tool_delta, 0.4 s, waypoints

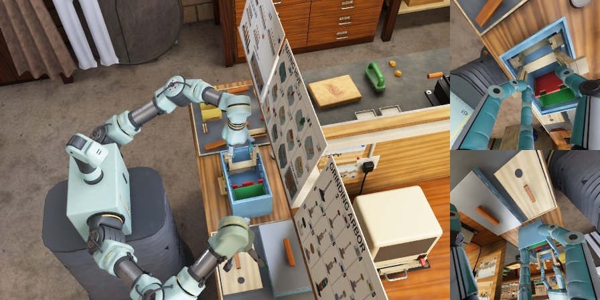R -31 1298 618, 8 93 36, -63 -23 74, 101, tips 0 -109 130, 29 16 146, -29 17 147. L -57 1328 984, -13 99 -4, 97 13 20, 37, tips 0 64 147, 8 0 146, -7 0 146. Base. Camera 1527, -5 80 60, 100 7 0

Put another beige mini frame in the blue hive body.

R500500500500500500501t500500500i500500500m500500500 L500507550500500500532t500525493i503483504m498484504 B500500500
